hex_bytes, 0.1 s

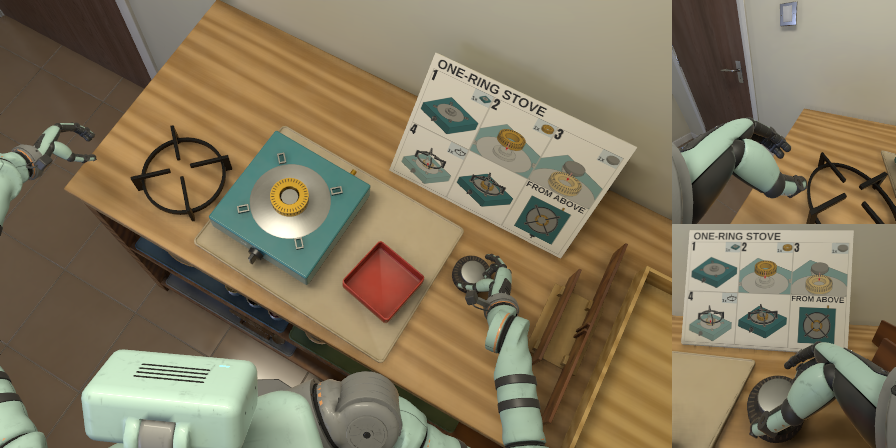R 290 1293 409, -48 73 49, 72 0 70, 52, tips 13 -5 104, 13 82 105, 5 37 63. L -488 1144 620, 68 71 17, 24 0 -97, 36, tips 13 -15 105, 18 -63 106, 3 -64 105. Base. Camera 1340, 0 93 37, 100 0 0

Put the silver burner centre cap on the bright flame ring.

7D77FF82E8008008009867FA82A8028007D77FF8008008008008008008008008008CF800800800800800800800800800800800800
